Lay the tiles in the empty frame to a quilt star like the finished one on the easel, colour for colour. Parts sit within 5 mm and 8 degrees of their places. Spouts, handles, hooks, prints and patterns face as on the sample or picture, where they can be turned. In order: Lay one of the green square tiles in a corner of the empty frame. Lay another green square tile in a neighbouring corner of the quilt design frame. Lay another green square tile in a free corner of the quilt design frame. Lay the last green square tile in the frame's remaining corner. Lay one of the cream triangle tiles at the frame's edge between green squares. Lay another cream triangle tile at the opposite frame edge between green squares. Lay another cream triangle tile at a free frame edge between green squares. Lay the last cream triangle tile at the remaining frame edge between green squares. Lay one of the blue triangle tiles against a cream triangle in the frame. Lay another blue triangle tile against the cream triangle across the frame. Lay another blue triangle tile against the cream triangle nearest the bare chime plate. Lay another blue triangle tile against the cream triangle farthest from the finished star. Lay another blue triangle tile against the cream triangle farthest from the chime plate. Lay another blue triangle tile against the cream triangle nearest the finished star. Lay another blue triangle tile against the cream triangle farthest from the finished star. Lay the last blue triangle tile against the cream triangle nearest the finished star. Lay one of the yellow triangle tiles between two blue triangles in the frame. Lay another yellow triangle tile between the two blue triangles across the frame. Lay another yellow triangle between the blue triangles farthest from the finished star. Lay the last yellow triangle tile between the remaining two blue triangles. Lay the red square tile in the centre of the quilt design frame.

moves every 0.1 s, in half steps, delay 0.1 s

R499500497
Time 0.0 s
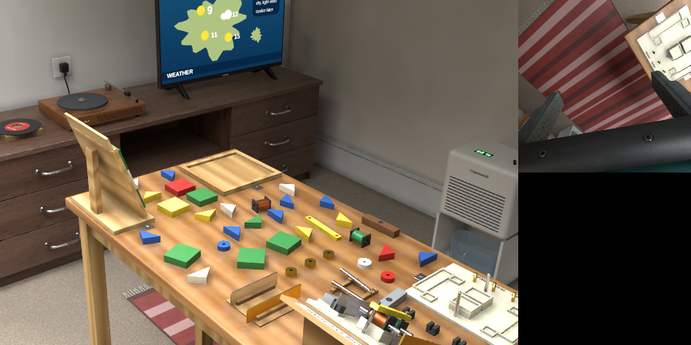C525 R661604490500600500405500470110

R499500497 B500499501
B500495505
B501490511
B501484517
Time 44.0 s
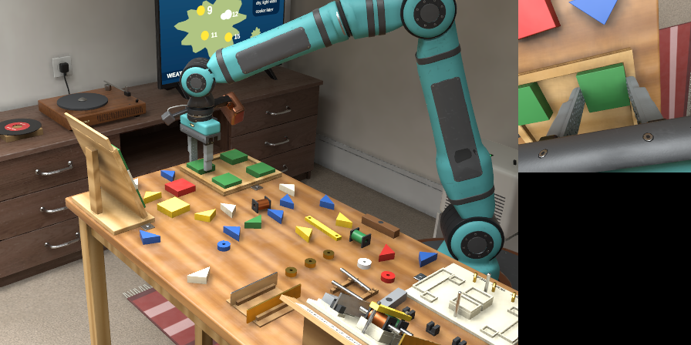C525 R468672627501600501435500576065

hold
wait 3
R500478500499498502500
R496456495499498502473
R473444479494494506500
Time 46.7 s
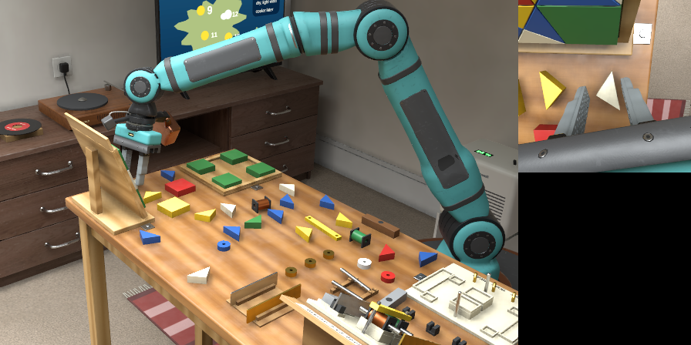C525 R429672599486597479418500558040

R503508499
hold
hold
R503500499500500500475
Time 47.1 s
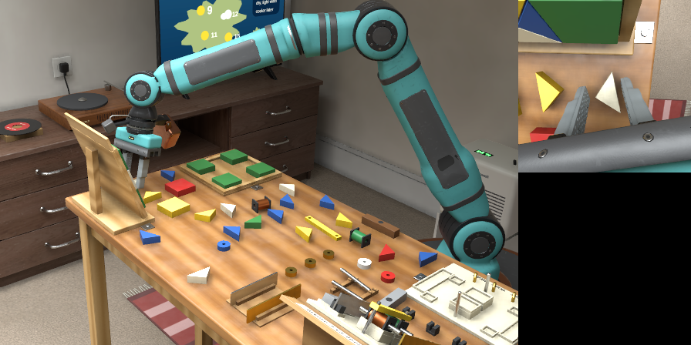C525 R429673599485597479419500558040

hold
hold
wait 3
R502476501
R505450503
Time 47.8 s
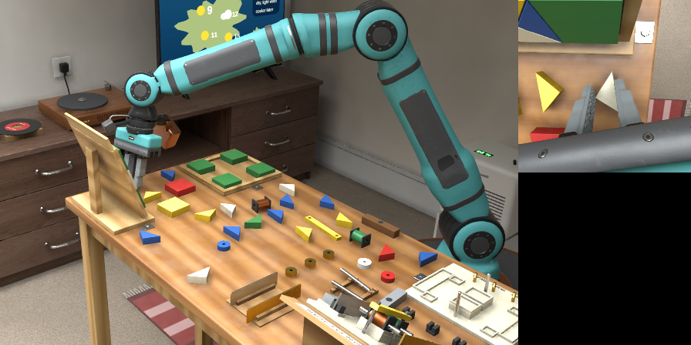C525 R429673599486597479419501558025

R518430513500504500500
R537428527500508500500
R561440549500512500500
R580458568500512500500
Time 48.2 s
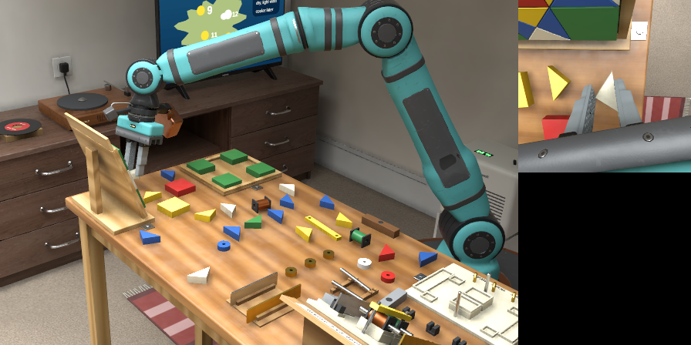C525 R432663601485597479420501560025

R597474580500514500500
R602486583502512501500
R605494585502514501500
R606500583502514501500
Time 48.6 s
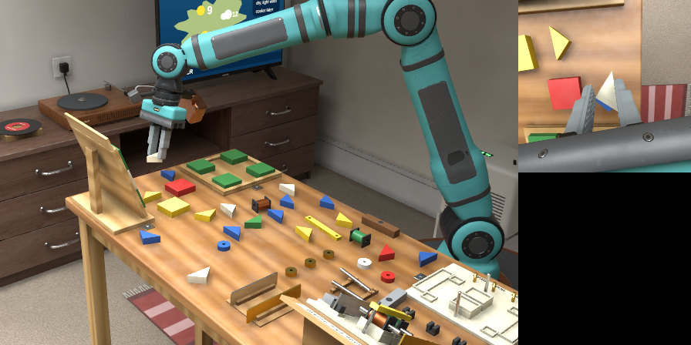C525 R447659613483597480425500566025

R607502586500514500500
R605506585501514498500
R603514584501512498500
R598526578501512498500
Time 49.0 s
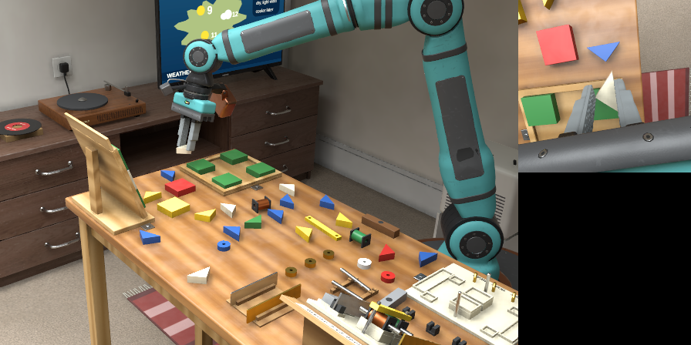C525 R463659627481596481430500571025

R577536561500510500500
R552538541500510500500
R527530521
hold
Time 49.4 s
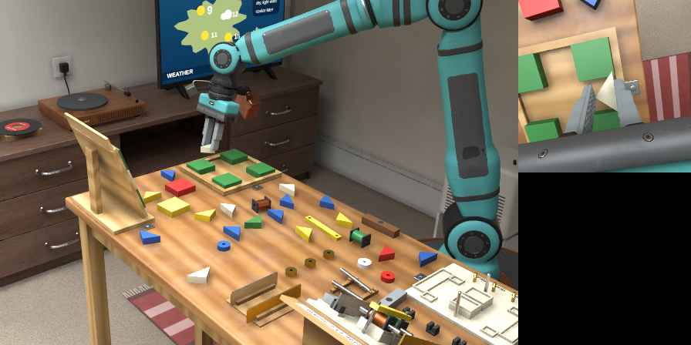C525 R475665637480596482434500575025

hold
R504502500
hold
hold
